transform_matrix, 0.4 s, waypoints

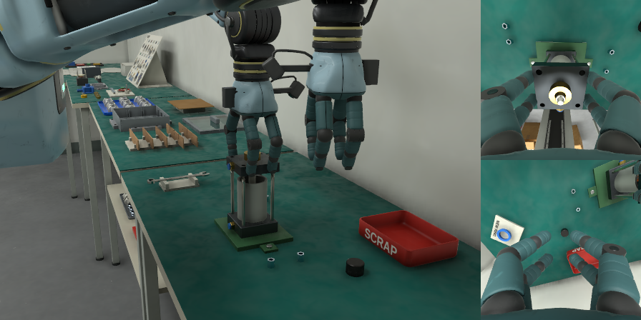R 446 -205 185, -1 0 -100, 34 94 0, 24, tips 19 -20 131, 19 20 131, -19 20 131, -19 -20 131. L 408 -28 132, 0 0 -100, 0 -100 0, 62, tips 18 38 131, 19 -40 131, -19 -40 131, -19 38 131. Base. Camera 120 -714 359, 35 89 -29, 93 -36 -1
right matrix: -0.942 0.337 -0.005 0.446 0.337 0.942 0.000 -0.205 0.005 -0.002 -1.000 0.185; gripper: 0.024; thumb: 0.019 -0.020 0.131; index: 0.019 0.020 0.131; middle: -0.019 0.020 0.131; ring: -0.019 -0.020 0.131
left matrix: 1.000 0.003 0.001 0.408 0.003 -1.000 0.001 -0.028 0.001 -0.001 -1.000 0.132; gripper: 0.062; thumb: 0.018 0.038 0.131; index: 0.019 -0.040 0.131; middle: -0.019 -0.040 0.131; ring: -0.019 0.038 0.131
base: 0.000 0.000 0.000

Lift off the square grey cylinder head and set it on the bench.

right matrix: -0.942 0.337 -0.005 0.446 0.337 0.942 -0.001 -0.199 0.005 -0.002 -1.000 0.185; index: 0.019 0.019 0.131; ring: -0.019 -0.019 0.131
left matrix: 1.000 -0.004 0.010 0.403 -0.004 -1.000 -0.003 -0.010 0.010 0.003 -1.000 0.184; gripper: 0.046; thumb: 0.018 0.019 0.127; index: 0.019 -0.010 0.125; middle: -0.019 -0.010 0.125; ring: -0.019 0.011 0.125
